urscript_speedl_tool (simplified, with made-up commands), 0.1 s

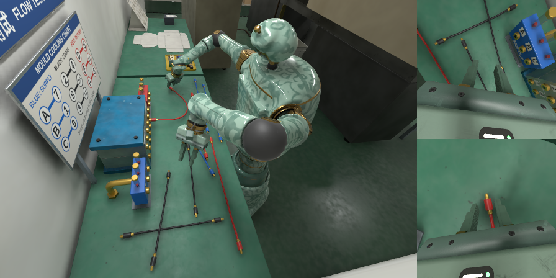R -196 747 1167, -34 88 32, 70 0 72, 34. L -32 585 421, -21 89 -41, -89 0 46, 34. Base. Camera 790, 6 74 67, 100 -9 0

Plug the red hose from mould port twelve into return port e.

right: speedl(in_tool([-0.035, 0.008, 0.064, 0.00, 0.00, 0.00]), a=5)
right: rq_move(176)
left: speedl(in_tool([0.000, 0.000, 0.000, 0.00, 0.00, 0.00]), a=5)
left: rq_move(177)
set_base([0.000, 0.000, 0.00])
